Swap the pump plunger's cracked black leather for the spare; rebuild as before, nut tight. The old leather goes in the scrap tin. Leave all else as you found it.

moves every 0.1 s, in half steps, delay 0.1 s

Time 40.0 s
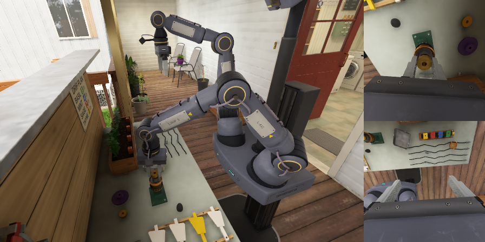C530 R474556471500600500469500595110e548523472 L467641377500600500400500490032e536545371

L504496501500396500500
L502496500500418500500
L502494500500444500500
L502496500500470500500
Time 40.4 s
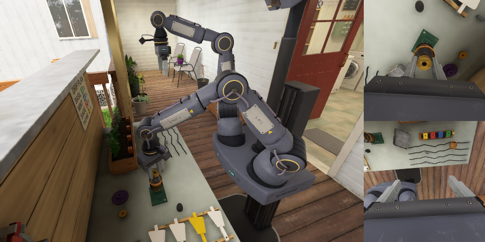C530 R474556471500600500469500595110e548523472 L467641377500600500432500427032e537545378

hold
hold
hold
L506484499
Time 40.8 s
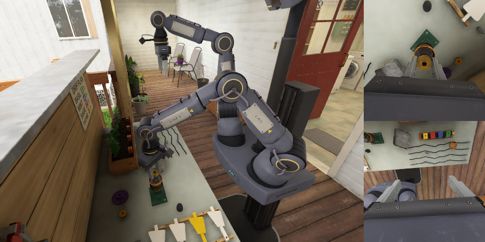C530 R474556471500600500469500595110e548523472 L467640377500600500442500418032e537545380

L514472500
L539476502
L565492503
L585510502500508500500
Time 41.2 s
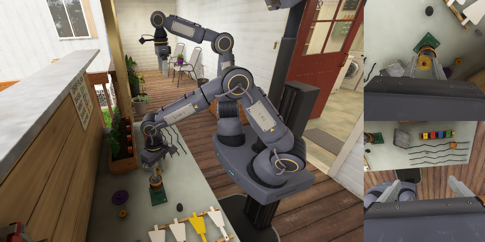C530 R474556471500600500469500595110e548523472 L473637378500600500442500418032e541542380

L593528501500518500500e546466481
L585552502500528500500
L571572502500534500500
L561584501500536498500
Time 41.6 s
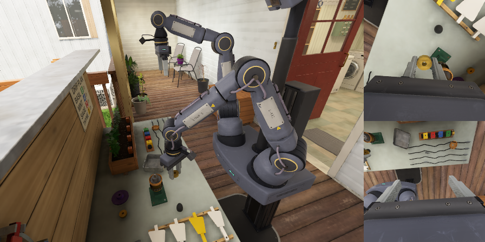C530 R474556471500600500469500595110e548523472 L490645378500600500431499428032e550535377

L555590502500536500500
L541586502502532500500
L528582500502524500500
L514568500500514500500
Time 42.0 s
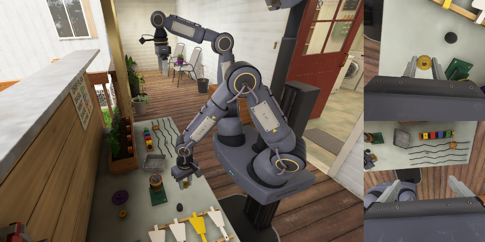C530 R474556471500600500469500595110e548523472 L500664379500600500415500447032e544539376

L506548499
L502526500
L502514500
hold
